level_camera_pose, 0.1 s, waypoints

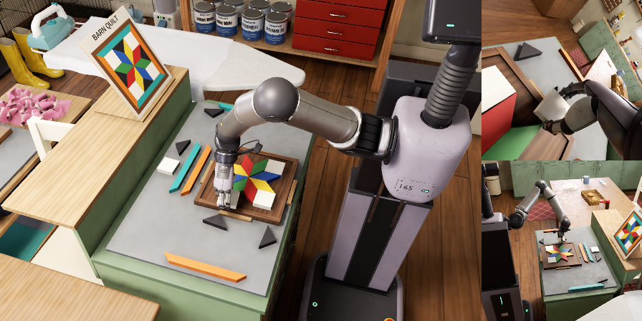R -36 920 755, 2 99 11, -20 11 -97, 50, tips 13 8 105, 20 71 105, 5 71 105, -8 35 48. Base. Camera 1846, 0 71 70, 100 0 0
R491730439502599511480511403050t500500500i500500500m500500500r500500500 B500500500

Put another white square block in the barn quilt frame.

R486730449504599516473516405036t501517498i499492499m500491498 B499500500
